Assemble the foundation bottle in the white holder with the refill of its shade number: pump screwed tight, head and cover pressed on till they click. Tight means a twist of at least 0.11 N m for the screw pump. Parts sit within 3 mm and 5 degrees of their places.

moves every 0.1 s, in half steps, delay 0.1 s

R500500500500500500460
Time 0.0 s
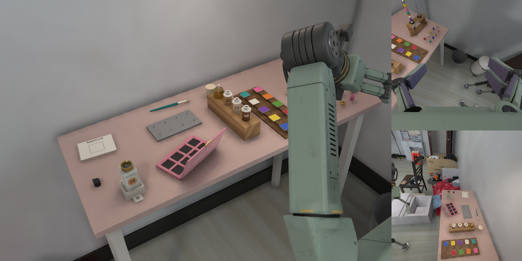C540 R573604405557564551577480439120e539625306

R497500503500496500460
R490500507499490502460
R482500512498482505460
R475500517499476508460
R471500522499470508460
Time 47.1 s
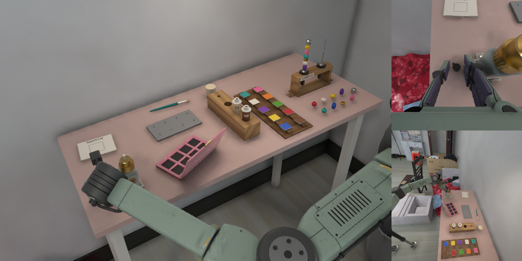C540 R429675407472573562591500541031e526639329

hold
hold
R500500500500500500469
hold
hold
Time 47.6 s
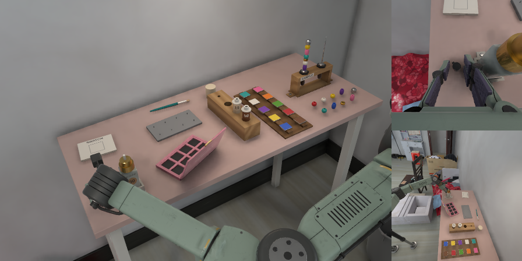C540 R429676407472573562591500541026e526639329

hold
hold
hold
hold
hold
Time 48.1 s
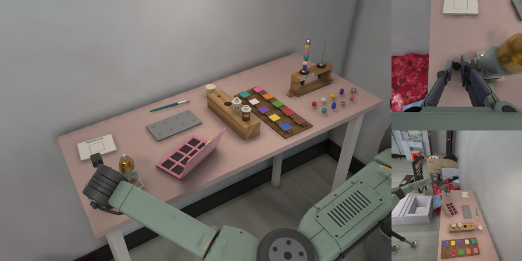C540 R429676407472573562591500541017e526639329

hold
hold
R500480500
R500456500
R500426500
R500404500500498500500
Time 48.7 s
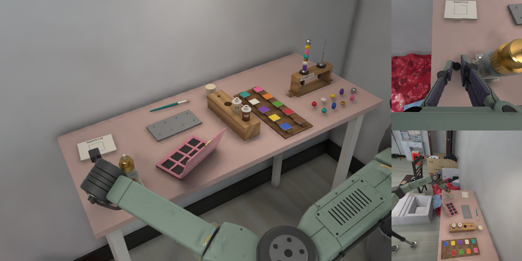C540 R429668407472573562591500541017e526635329

R500392500500492500500
R502388501500484500500
R514390504500476500500
R528398510500472500500
R553428519500472500500
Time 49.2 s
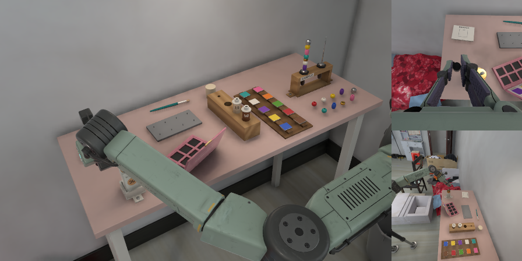C540 R431640408463573557584500555017e528618326

R572464526500474500500
R565500522502482501500
R545518516503490499500
R523522508501496498500
R507516503
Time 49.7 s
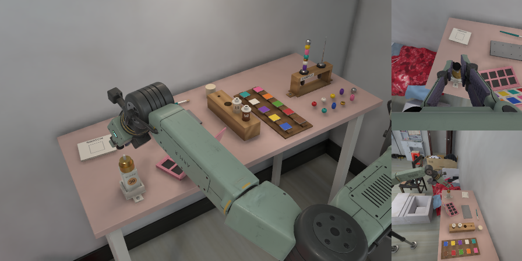C540 R445638413454573551575500567017e534613318

R500508500
hold
R500502500
hold
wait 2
R500510500
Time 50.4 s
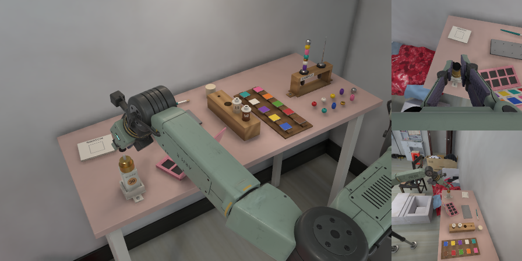C540 R445639413455573551575500567017e534613318

R500522500
R500526500
R500522500
R500518500
R500516500
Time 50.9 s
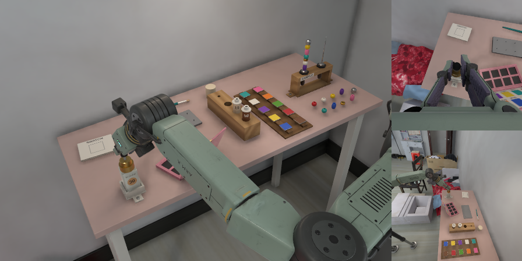C540 R445644413454573551575500567017e535616318

R500516500
R500520500
hold
R500518500
hold
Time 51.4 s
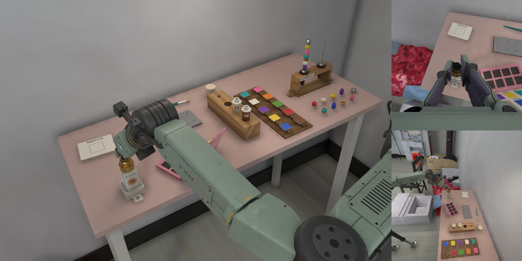C540 R445646413454572551575500567017e535617317

hold
R500506500
R500502500499500497514
R500500500
hold
hold
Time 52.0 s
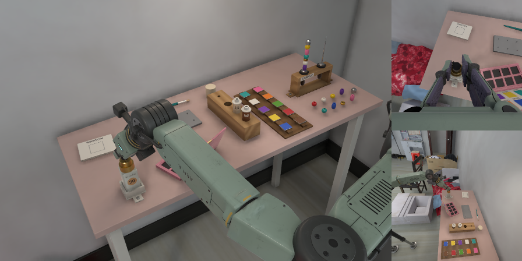C540 R445646413455573551575500567029e535617317

hold
hold
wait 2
R500480500
R500456504500500500521
R511434520
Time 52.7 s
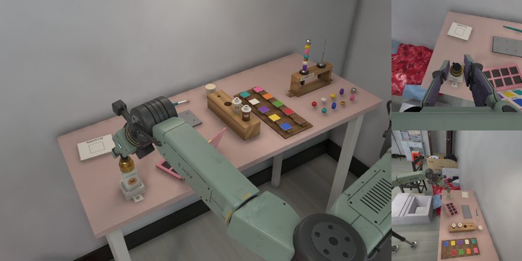C540 R445642413455573551575500567031e534615318

R521430542498500499500
R536458571496502498500
R545496590496504498500
R553516602497504497500
R555520603
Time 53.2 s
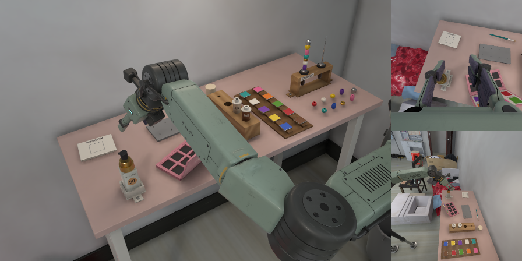C540 R454634431457575550576500565052e529605326

R554518601498502499500
R552520600496504498500
R553520602497504497500
R552522600497504497500
R552520600
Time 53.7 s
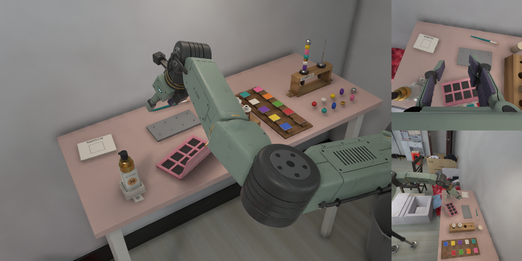C540 R468640458460577549577500563052e521600342

R553520602498504499500
R553520602497504497500
R552518600497504497500
R554518601499504497500
R554520601498504499500
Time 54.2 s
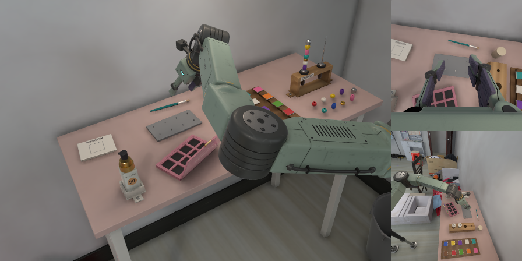C540 R482645484463579548579500561052e514598365

R553522602498504499500
R552520600498502499500
R552518600497504497500
R554520601
R547530591499504497500
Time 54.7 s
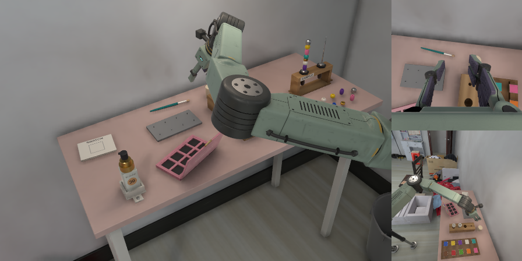C540 R495650510466582547581500558052e513599391

R540542577498502499500
R523548547
R512550523500502500500
R502536505
R500518500
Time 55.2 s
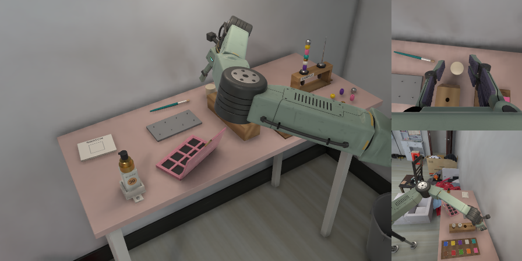C540 R502661522468582546582500557052e515605404

R500506500
hold
R498502499
hold
hold
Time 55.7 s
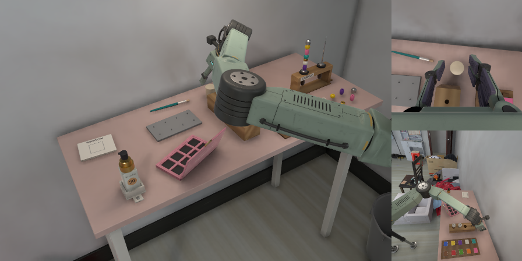C540 R501662522468582547582500557052e514605403

hold
R500514500
R502528501
R502542501
R500544500
R500542500
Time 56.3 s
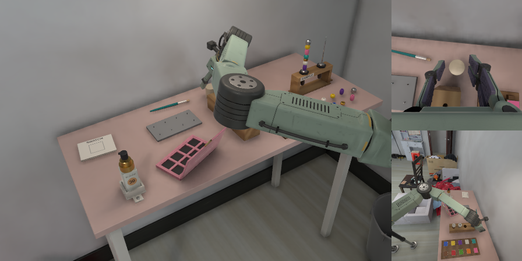C540 R502670522468582547582500557052e514609404

R500534500
R500522500
R500512500
R500502500
hold
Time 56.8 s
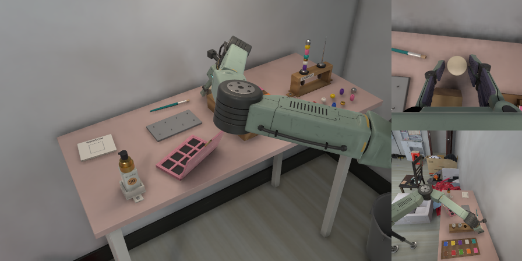C540 R502675522468582547582500557052e514612404

R500500500500500500460
R500500500500500500460
R500500500500500500460
R500500500500500500460
R500500500500500500462
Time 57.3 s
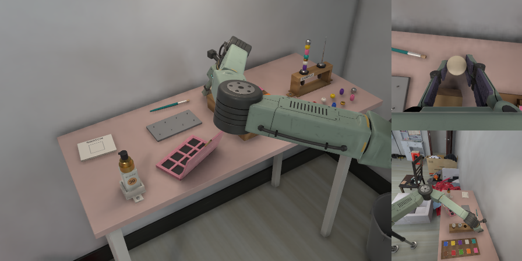C540 R502675522468582547582500557037e514612404

hold
hold
hold
hold
hold
R500478500
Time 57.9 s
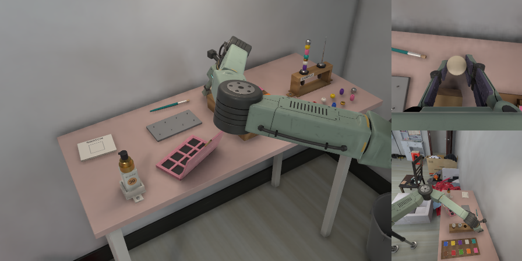C540 R502675522468582547582500557037e514612404

R499454497
R492428483500498500500
R484416467500496500500
R471422443500490500500
R458440422500482500500
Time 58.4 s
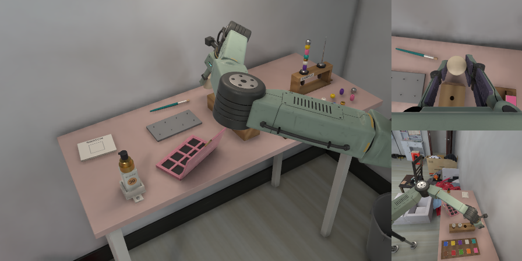C540 R498658515466582546580500560037e514603397

R449460407500478500500
R446470399498478499500
R446474399498480499500
R445474399498480499500
R445474397500480500500
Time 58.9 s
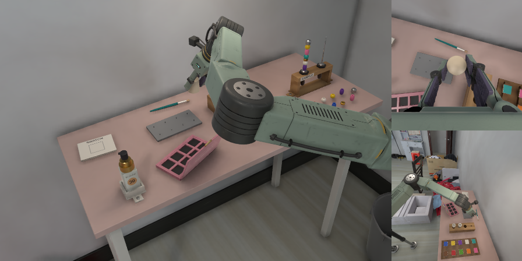C540 R485649490458582539568500573037e514596376

R448476400500480500500
R448478400500478500500
R446476399498478499500
R445474397498480499500
R446474399500480500500e517508433
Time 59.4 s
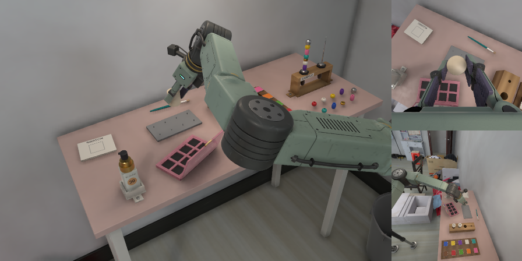C540 R471642464452582531553500585037e518593356

R448474400500480500500e513524438
R446476399500478500500e517516442
R445474397500478500500
R446474399498480499500
R447472398498480499500
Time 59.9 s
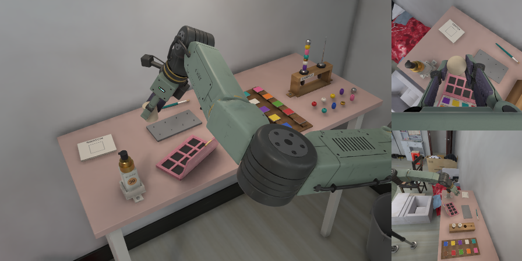C540 R457635438447582522537499593037e523595341

R449476403499480502500
R450480405499480502500
R454490412500480500500
R468512440500488500500
R483534468
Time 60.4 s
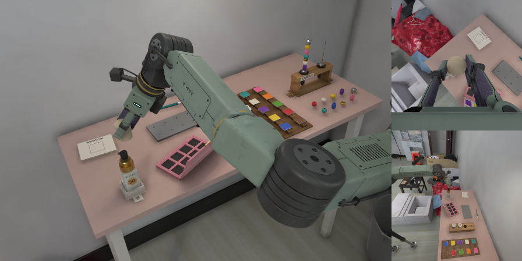C540 R446632415444582513522499598037e528595332

R494532489499498502500
R499518497
R500506500
hold
R500502500
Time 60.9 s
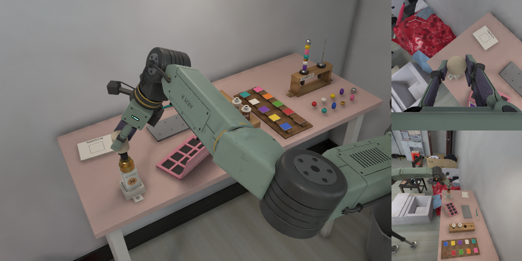C540 R445637414444582512521500598037e529597331

hold
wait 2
R500512500
R501522503
R499530502
R500528500
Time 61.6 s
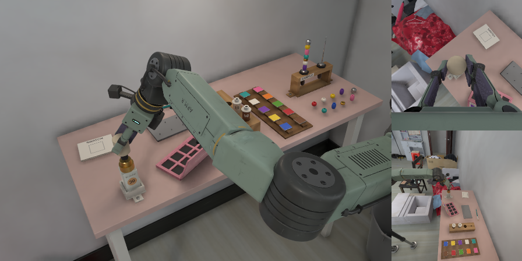C540 R445641414444582512521500598037e528599331

R501528498
R500528500
R500528500
R500526500
R500520500
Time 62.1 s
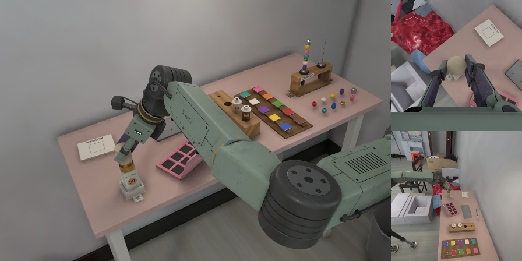C540 R445648414444582513521500598037e528602330

R500514500
R500508500
R500508500
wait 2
R500504500
R500502500501500498515
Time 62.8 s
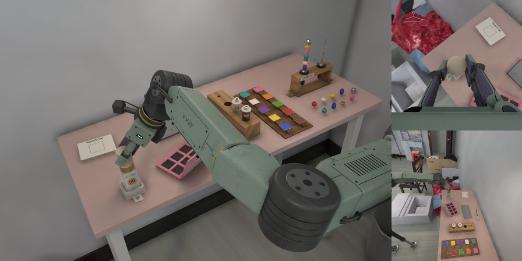C540 R445650414444582512521500598037e528603330

hold
R500500500500500500500
R500498500
hold
hold
R504480500500500500518
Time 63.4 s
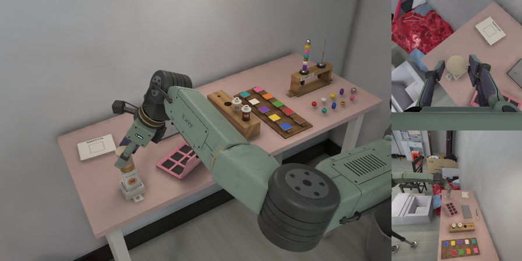C540 R445650414444582512521500598052e527603330

R512458499
R518430495
R522418495
R521418496
R519432497
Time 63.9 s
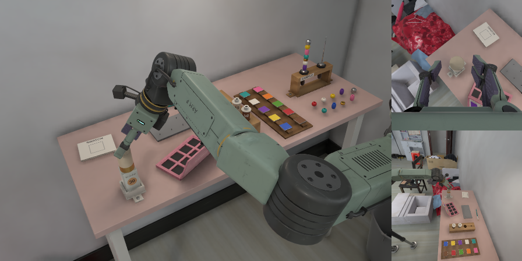C540 R449635413444582513521500598070e531595329

R512452497
R508470497
R503486499
hold
R499500502
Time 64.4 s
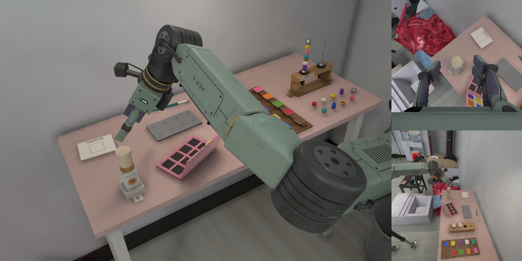C540 R451626412444582512521500598070e532592329

hold
R500500500
hold
hold
hold
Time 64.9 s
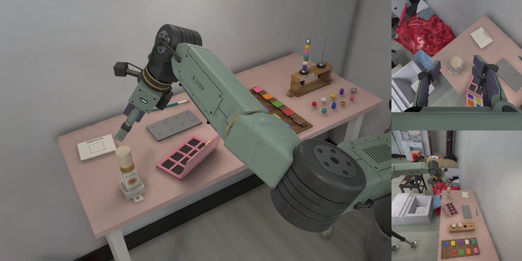C540 R451626412444582512521500598070e532592329

hold
hold
hold
hold
hold
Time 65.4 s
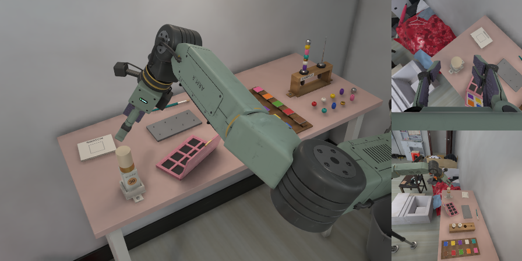C540 R451626412444582512521500598070e532592329

done
